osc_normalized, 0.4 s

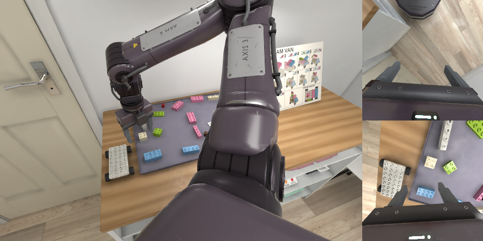R 411 -372 96, 0 1 -100, -37 -93 -1, 76. L 504 89 140, 0 0 -100, 0 100 0, 110. Base. Head -63 43. Camera 93 -75 546, 33 -65 -69, -89 -45 0

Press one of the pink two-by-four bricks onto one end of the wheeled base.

[-0.178, -0.446, 0.002, -0.010, 0.001, 0.463, -0.37, 0.000, 0.000, 0.000, 0.000, 0.000, 0.000, -1.00, 0.000, 0.000, 0.000, 0.000, 0.000]
